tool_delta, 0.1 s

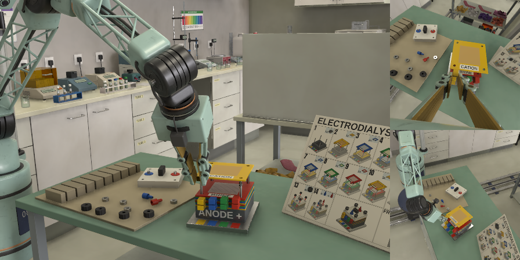R -3 393 1132, 15 86 50, 96 0 -29, 16. Base. Camera 1397, -1 23 97, 100 3 0

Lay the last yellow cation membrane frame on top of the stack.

R491500514500500500495 B500500500
